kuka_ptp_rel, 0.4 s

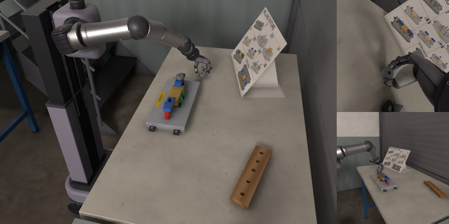R joints 103 -8 47 71 -101 -29 67, 556 168 908, 0 0 -100, 87 49 0, 29, tips 13 18 104, 20 60 105, 5 59 105, -8 34 55. Torso joints 825. Base. Camera 749 -1165 1700, -21 76 -61, 97 24 -4

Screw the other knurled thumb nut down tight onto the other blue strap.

PTP_REL {A1 9.71, A2 11.70, A3 3.54, A4 13.20, A5 6.34, A6 -0.85, A7 -11.52}
GRIP(13.1)
SET_thumb({thumb_x -0.2, thumb_y 2.9, thumb_z -0.8})
SET_index({index_x -0.6, index_y -1.4, index_z -0.2})
SET_middle({middle_x -0.3, middle_y -2.5, middle_z -1.1})
SET_ring({ring_x 0.0, ring_y 0.0, ring_z -2.5})
